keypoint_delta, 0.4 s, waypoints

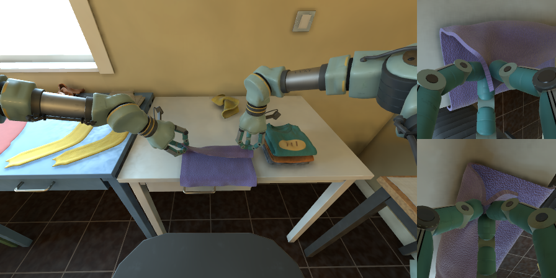R 146 429 446, 0 100 0, -17 0 -98, 3, tips 0 -12 145, 7 4 144, -7 4 144. L -89 410 426, 51 79 34, 66 -61 43, 3, tips 0 12 145, 7 -5 145, -8 -5 145. Base. Head 0 41. Camera 1305, 0 66 75, 100 0 0

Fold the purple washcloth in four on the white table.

R502513478499501494500500502t500510495i489494494m510494494 L496525462507489510515486514t500494498i493504496m508505495 B500500500 E500500
